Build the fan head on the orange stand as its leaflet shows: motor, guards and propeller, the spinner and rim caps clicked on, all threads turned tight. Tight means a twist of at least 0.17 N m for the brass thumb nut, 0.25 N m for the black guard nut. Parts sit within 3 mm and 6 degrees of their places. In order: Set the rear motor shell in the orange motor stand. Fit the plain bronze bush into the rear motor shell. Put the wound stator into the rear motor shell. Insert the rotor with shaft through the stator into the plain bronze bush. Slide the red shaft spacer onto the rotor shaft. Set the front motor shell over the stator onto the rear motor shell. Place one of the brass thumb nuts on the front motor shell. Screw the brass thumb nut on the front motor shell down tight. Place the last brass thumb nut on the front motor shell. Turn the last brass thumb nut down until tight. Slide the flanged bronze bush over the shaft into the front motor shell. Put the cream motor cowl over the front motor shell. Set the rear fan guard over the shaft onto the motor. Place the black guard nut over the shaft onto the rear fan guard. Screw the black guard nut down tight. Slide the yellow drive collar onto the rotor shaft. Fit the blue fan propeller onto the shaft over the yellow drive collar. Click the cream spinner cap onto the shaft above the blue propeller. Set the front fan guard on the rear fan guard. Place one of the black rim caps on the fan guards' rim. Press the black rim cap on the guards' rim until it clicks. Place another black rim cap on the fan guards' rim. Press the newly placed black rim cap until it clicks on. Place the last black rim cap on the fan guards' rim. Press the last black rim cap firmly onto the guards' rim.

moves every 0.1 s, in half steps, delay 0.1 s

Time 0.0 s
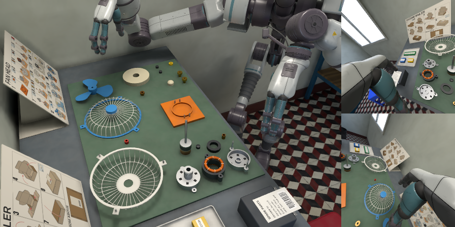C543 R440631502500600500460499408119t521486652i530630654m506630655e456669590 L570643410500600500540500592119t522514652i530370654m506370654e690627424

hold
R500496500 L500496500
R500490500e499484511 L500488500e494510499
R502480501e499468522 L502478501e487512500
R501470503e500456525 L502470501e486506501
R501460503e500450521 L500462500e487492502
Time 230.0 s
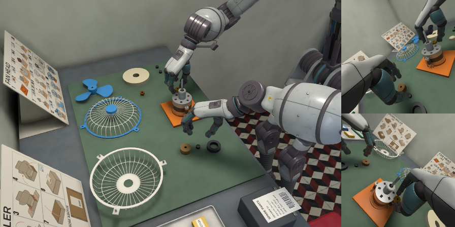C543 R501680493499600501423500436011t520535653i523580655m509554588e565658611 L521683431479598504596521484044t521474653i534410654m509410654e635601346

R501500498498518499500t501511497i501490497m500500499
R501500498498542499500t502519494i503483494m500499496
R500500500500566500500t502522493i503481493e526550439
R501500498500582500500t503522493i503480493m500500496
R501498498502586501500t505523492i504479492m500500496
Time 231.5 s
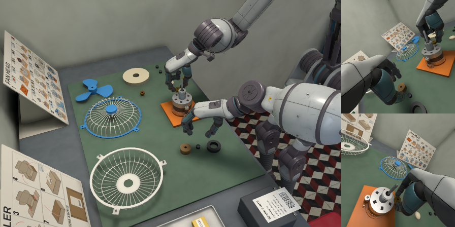C543 R501680493500600499400500497006t513538652i525575654m509554583e573672591 L521683431480598504596521484044t521474653i534410654m509410654e635601346

Rt501499500i499501500
Rt501496500i499504500
Ri500504500
hold
Rt504498500i500502500m500500505
Rt505499501i499502501m500500507
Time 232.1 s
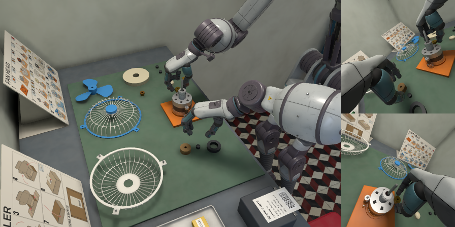C543 R501680493500600499400500497013t514534652i524580654m509554583e573672590 L521683431480598504596521484044t521474653i534410654m509410654e635601346

Rt505499501m500500507
Rt504500501i499502501m500500505
Ri499501500
Rt501501500i499500500
R500490500t501497500i499503500 L494498499500504500500
R499474502t500495500i499505500 L486498497500508500500
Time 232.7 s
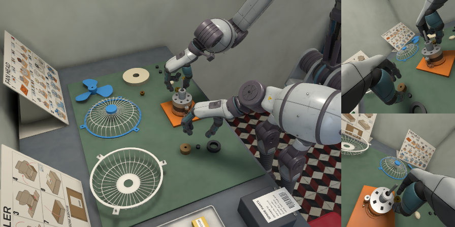C543 R501680493500600499400500497015t521533653i523583655m509554592e573672590 L521683431480598504596521484044t521474653i534410654m509410654e635601346

R504466522500506500500 L475494496500514500500
R511472551501516498500t500497500e506494526 L464494495500522500500
R520486581501524498500 L458494494500526500500
R522496598502528501500 L456496493500526500500
R526508604502530501500 L465502493500520500500e457454504
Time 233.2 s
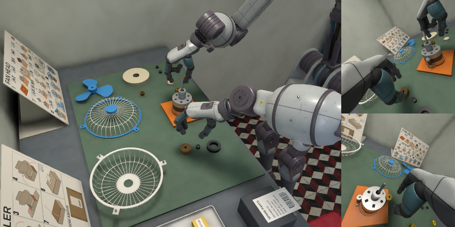C543 R503674502500600499400500507022t521528653i522588655m509554592e574671595 L514682430480598506593521470044t521474653i534410654m509410654e629595346

R526512604501530498500 L473506495500514500500e463464505
R523516596501528498500 L484506496500508500500e478478504
R521520588503526499500 Le489492503
R519520571503522499500 L498500499
R514520550503516499500 L501500498
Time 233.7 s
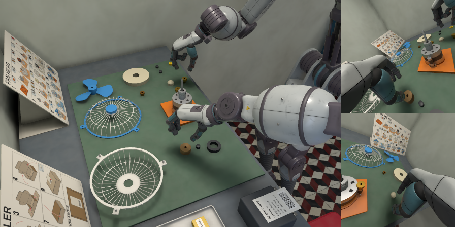C543 R509677527500600499405500531022t521528653i522588655m509554592e589670610 L508683429481598508589521459044t521474653i534410654m509410654e622588347

R507514529
R501508512502504501500
hold
hold
R500502500
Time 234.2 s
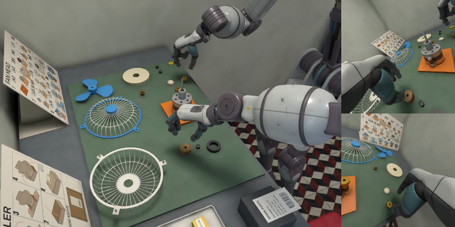C543 R510680534499600500408500539022t521528653i522588655m509554592e595669614 L508683428481598508589521459044t521474653i534410654m509410654e622588347

R502512501
R500528500
R501544498e519500508
R501554498e520500509
R500554500
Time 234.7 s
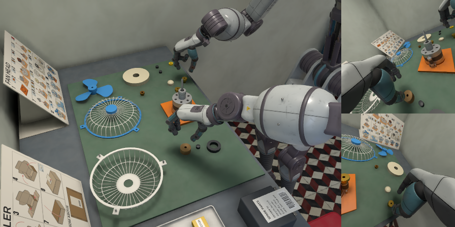C543 R510685534500600500408500539022t521528653i522588655m509554592e597669615 L508683428481598508589521459044t521474653i534410654m509410654e622588347

R500548500
R500538500
R502530501
R500518500
hold
